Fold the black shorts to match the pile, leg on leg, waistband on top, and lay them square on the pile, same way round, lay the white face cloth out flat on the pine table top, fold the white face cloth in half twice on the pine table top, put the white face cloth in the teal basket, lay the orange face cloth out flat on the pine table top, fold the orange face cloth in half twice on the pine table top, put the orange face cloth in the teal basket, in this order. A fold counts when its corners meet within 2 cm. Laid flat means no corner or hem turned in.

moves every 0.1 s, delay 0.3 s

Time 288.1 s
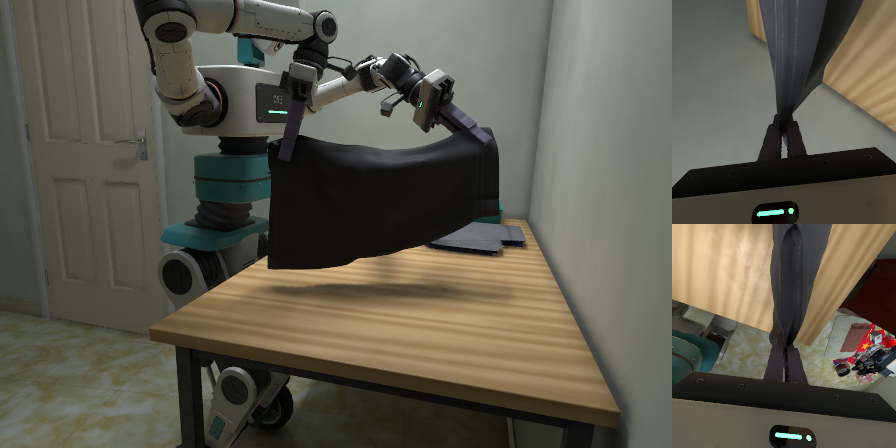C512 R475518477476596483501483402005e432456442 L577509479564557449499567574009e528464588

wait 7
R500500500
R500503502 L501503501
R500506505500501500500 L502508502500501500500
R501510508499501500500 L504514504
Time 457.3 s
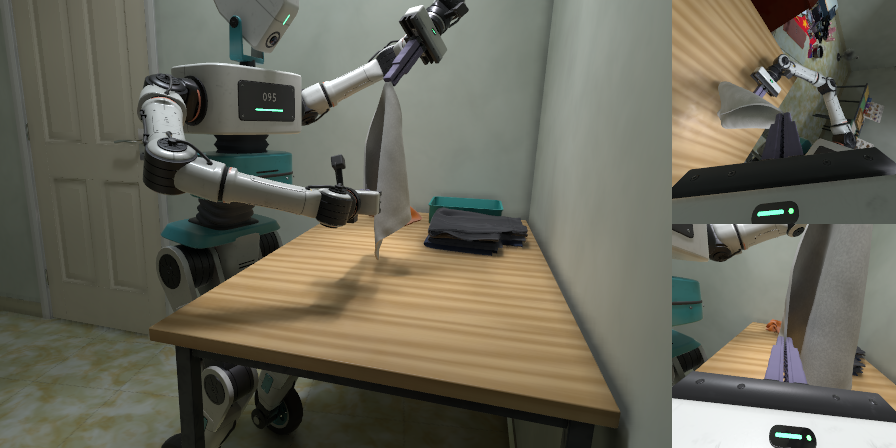C512 R520541521529505596596500471003e428519450 L531476517444573461440432458003e544453610

R501499494497501499500 L504500500499498500500
R501498492496502499500 L506500500499497500500
R501498490495502499500 L508500500499497500500
R501497488494503498500 L509500499499496501500
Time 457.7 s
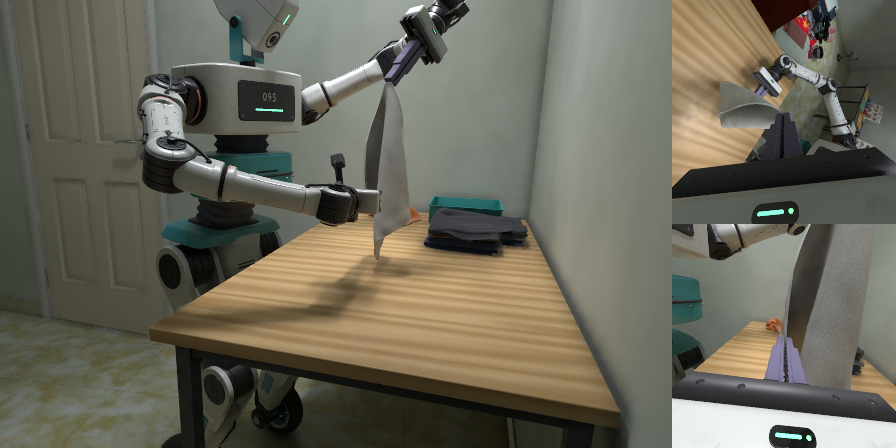C512 R520540520529507595596499471003e428518449 L531476517445573460441432457003e544453610

R502496486493503498500 L511500499499495501500
R503496484492503497500 L512500499499494500500
R503495482491504497500 L514500498498493500500
R503494480490505497500 L514500498498493501500
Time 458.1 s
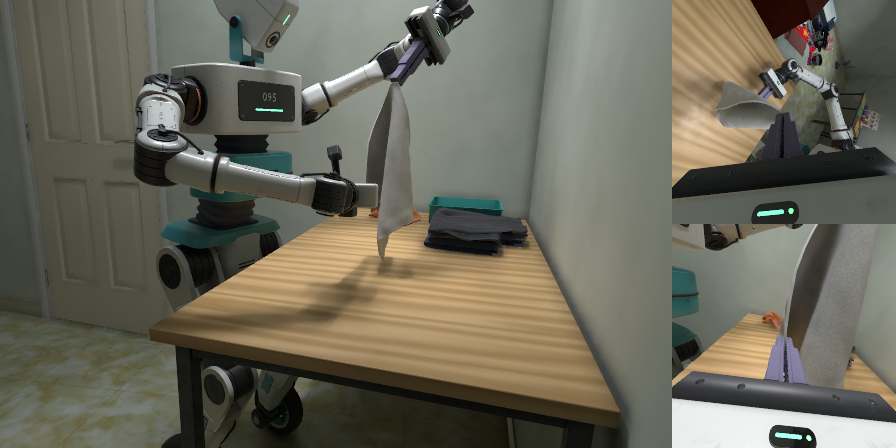C512 R520539515533514593594495467003e425515447 L535476517446572456444430455003e544453611

R503494479490505497500 L515500498498493501500
R504493479490505497500e490482493 L516500497498492501500
R504492479489505497500e491480493 L516501497498492501500
R504492478489505497500e491482494 L515502498499492500500
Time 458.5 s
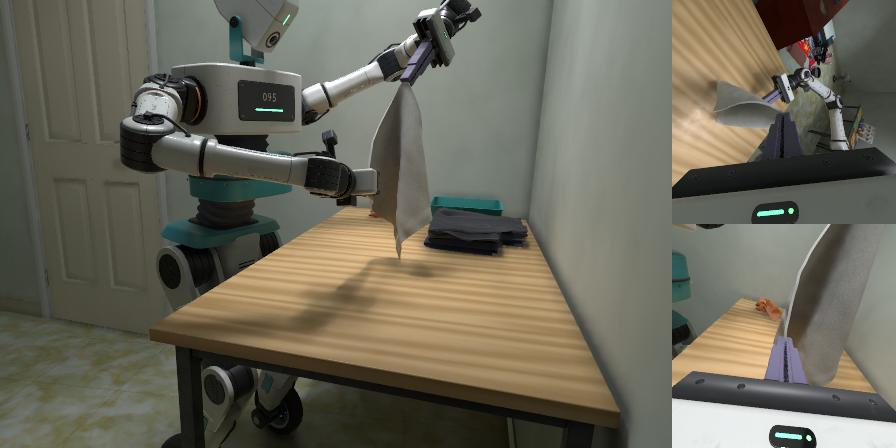C512 R522537507540525588592486463003e421509444 L541476516451570449449429451003e545454614

R504492479489505497500e490483495 L515503497498492500500
R505490479489505496500 L515503497498492501500
R505490480489505496500 L515504497498492501500
R505491480489505497500 L515504497498493500500
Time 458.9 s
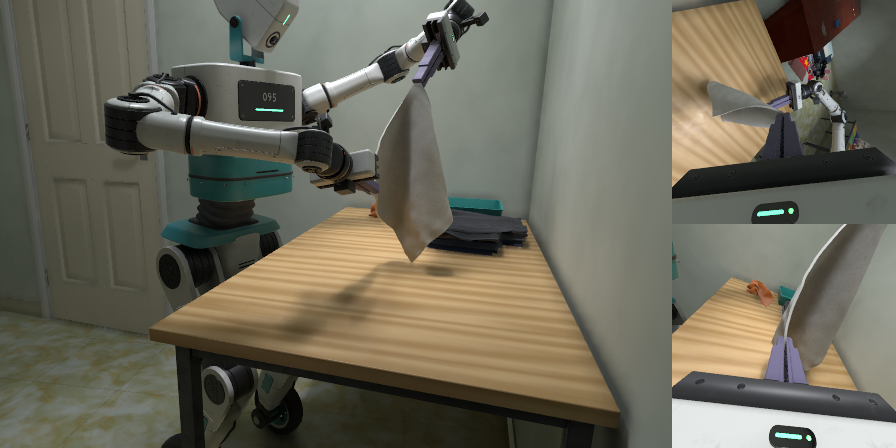C512 R523534497548537580588476459003e417501441 L548476515457569442456427447003e545455617

R505490479489505497500 L514504497498493501500
R505489480489505497500 L514504497498492501500
R505489480489505497500 L514504496498492500500
R505489480489505497500 L514504496498492500500
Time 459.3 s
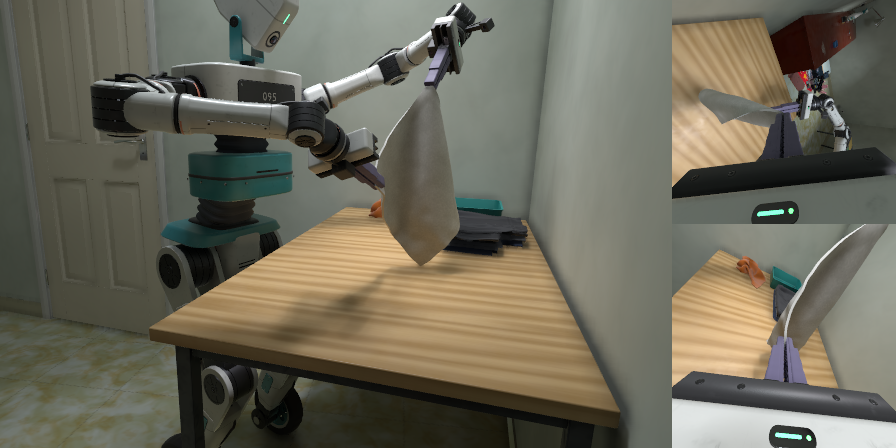C512 R525530489555547569583464457003e413494439 L554478513463566435463425445003e545456620

R506489480490505497500 L514505496498492501500
R507489481490505496500 L513506496498492501500
R507488481489505496500 L513506495498492501500
R506487481489506497500 L513506495498492501500
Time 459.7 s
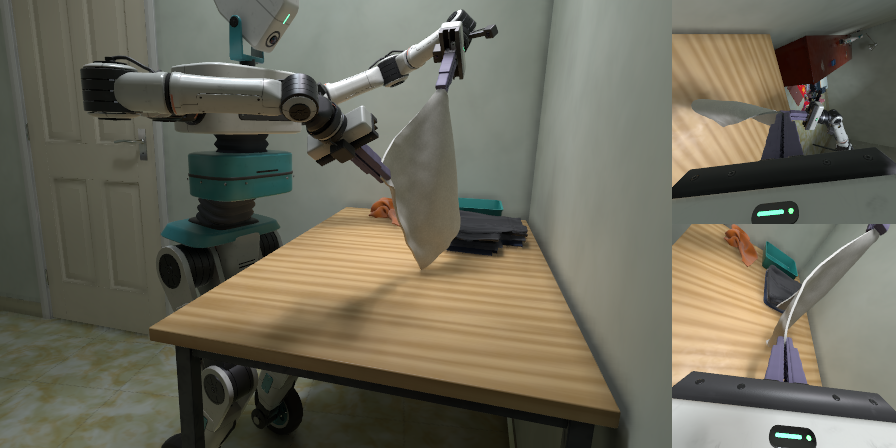C512 R527525480562554556578454458003e411488439 L561480511470564429471423443003e546458622

R506488482489506497500 L512506495498492501500
R507489483489505497500e498485501 L512507495498492500500
R508488482489505497500e501483502 L513508494498492500500
R508488482489505497500 L512509494498493501500
